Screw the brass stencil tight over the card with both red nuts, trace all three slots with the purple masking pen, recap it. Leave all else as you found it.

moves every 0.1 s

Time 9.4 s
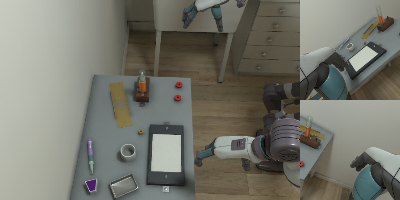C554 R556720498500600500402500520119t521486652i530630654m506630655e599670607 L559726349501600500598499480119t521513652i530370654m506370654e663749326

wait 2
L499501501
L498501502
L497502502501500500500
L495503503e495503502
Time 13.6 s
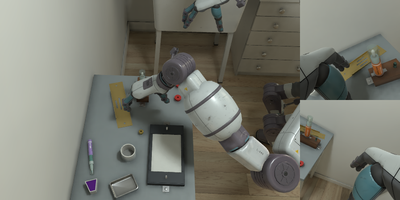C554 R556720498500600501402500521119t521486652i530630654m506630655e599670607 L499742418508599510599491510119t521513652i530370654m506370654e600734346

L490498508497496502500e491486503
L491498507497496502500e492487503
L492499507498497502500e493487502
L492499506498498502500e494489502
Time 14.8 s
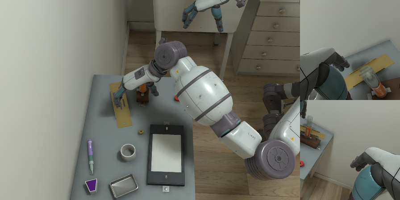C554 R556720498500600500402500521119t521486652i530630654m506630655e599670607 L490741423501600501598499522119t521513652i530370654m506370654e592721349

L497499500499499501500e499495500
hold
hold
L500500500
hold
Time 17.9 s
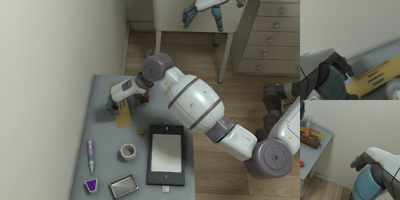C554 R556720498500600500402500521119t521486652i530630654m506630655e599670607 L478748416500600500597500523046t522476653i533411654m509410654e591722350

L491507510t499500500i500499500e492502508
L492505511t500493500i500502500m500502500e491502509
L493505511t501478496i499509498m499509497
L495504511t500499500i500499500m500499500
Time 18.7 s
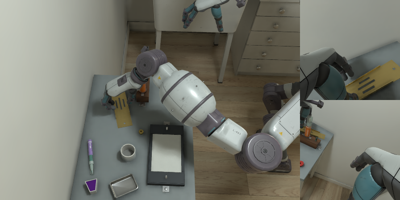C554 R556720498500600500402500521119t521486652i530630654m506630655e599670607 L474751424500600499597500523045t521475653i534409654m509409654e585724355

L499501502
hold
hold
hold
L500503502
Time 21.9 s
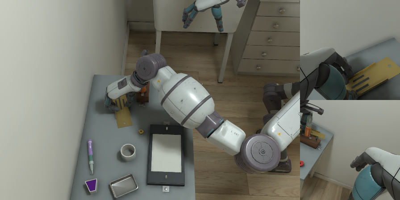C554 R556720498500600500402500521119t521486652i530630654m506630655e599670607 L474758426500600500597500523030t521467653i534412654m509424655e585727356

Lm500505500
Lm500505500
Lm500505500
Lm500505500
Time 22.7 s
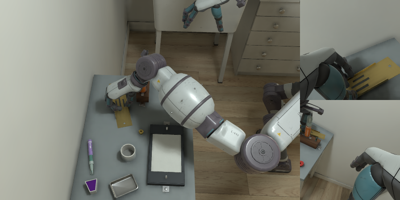C554 R556720498500600500402500521119t521486652i530630654m506630655e599670607 L474758426500600500597500523023t521467653i534411654m509435653e585727356

Lt503470491i498515497m499512495
Lm499508496
hold
hold
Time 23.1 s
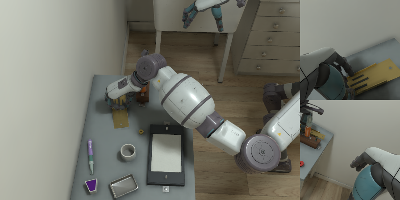C554 R556720498500600500402500521119t521486652i530630654m506630655e599670607 L474757426499600501597501523014t518460652i534408655m508444648e586727356

L500502500500500499500
hold
hold
L500500500500500500500
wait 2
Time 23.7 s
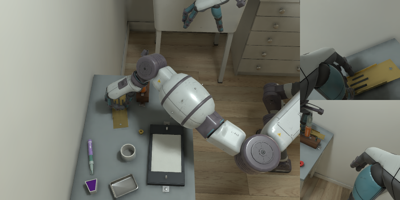C554 R556720498500600500402500521119t521486652i530630654m506630655e599670607 L474757426499600501597501523013t517459652i534408656m507444648e586727356

hold
hold
L499501500t506485495i498516496m501494502
L499502500500500499500t505501499i499507498m501481505
L500502500t504515501i499500499m501467506
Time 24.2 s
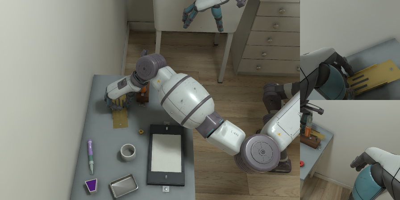C554 R556720498500600500402500521119t521486652i530630654m506630655e599670607 L473758426500600501597500523021t520462652i534409655m509431652e585727356

Lt503517502i499498500m501471504
Lt501515501
Lt500506500i500497500
Li500497500m500498500
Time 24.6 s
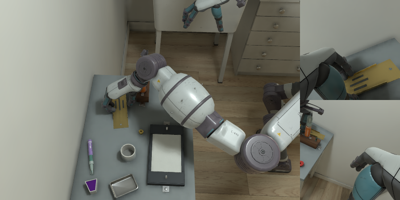C554 R556720498500600500402500521119t521486652i530630654m506630655e599670607 L474758426500600501597500523049t521477653i534408655m509408654e585727356

hold
hold
Lt500500501
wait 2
L500499500
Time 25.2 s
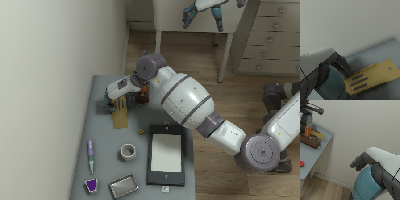C554 R556720498500600500402500521119t521486652i530630654m506630655e599670607 L474758426500600501597500523050t521477654i534406655m509407654e585727356

L500498500
L499496500i500501500
L500495500
L500494500
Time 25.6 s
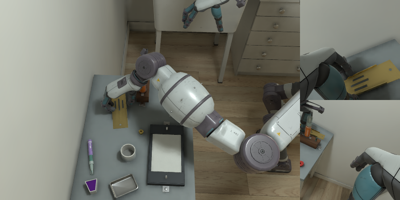C554 R556720498500600500402500521119t521486652i530630654m506630655e599670607 L474756426500600501597500523050t521477654i534407655m509407654e585726357

L500494500
L500496500
L500498500
hold
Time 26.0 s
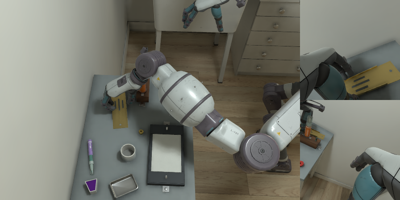C554 R556720498500600500402500521119t521486652i530630654m506630655e599670607 L473754426500600501597500523050t521477654i534407655m509407654e585726357

hold
hold
L499500501499502500500
L497501502499505500500
L495502504500507500500
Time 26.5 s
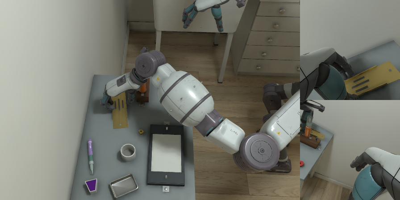C554 R556720498500600500402500521119t521486652i530630654m506630655e599670607 L473754426500600500598500520050t521477654i534407655m509407654e584726357

L494502504500507500500
L495504503500506500500
L497506502500504500500
L499507501
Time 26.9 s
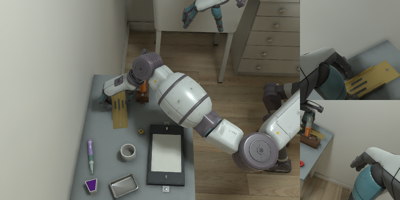C554 R556720498500600500402500521119t521486652i530630654m506630655e599670607 L471756427500600500599500512050t521477654i534407655m509407654e584726358

L500506500
L500503500
hold
hold
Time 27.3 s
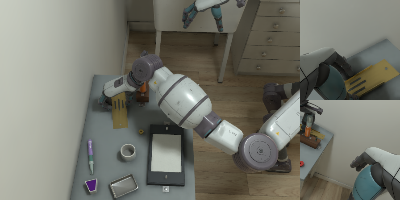C554 R556720498500600500402500521119t521486652i530630654m506630655e599670607 L471758427500600500599500511050t521477654i534407655m509407654e584727358

hold
Lt500497500i500502500m500502500
Lt500494500i500505500m500505500
Li500505500
Lt500495500i500505500m500505500
Lt500495500i500505500m500500499
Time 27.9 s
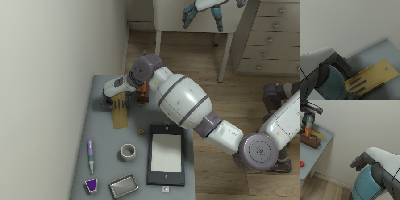C554 R556720498500600500402500521119t521486652i530630654m506630655e599670607 L471758427500600500599500511040t521472654i534412655m509411655e584727358

Lt500495500i500505500
Lt500494500i500505500m500499500
Lt500495498i500502499m500502500
Lt501485496i499507498m500507499
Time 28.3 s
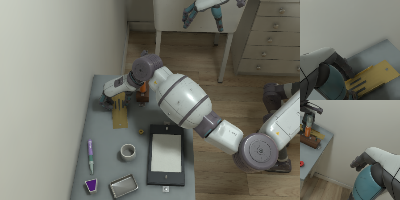C554 R556720498500600500402500521119t521486652i530630654m506630655e599670607 L471757427500600500599500511037t521469654i534415655m509411654e584727358

Lt502476493i498512497m499511497
Lt503473492i498513497m499513496
hold
hold
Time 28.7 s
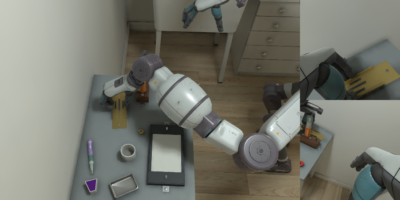C554 R556720498500600500402500521119t521486652i530630654m506630655e599670607 L471757427500600500599500511036t519469653i533415655m509411655e584727358

hold
L500498500
L500496500
L500493500
L500491500
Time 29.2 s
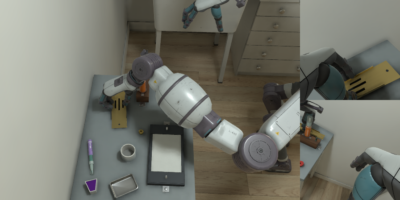C554 R556720498500600500402500521119t521486652i530630654m506630655e599670607 L471756427500600500599500511036t519469653i533415655m509410655e584727358

L500491500
L500493500
L500496501
L500498501
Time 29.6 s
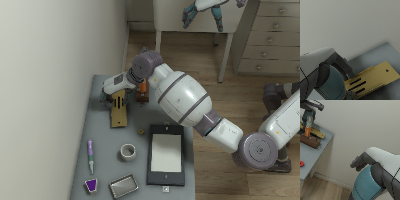C554 R556720498500600500402500521119t521486652i530630654m506630655e599670607 L471754428500600500599500511036t519469653i533415655m509410655e584726358

hold
hold
L500497500
L500495499
L501490497
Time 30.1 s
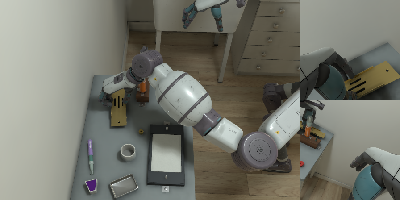C554 R556720498500600500402500521119t521486652i530630654m506630655e599670607 L471752427500600500599500511036t519469653i533415655m509410655e583726358

L501485493500501500500e502492496
L502477485e505488492
L503472476500501501500e508486488
L506470468
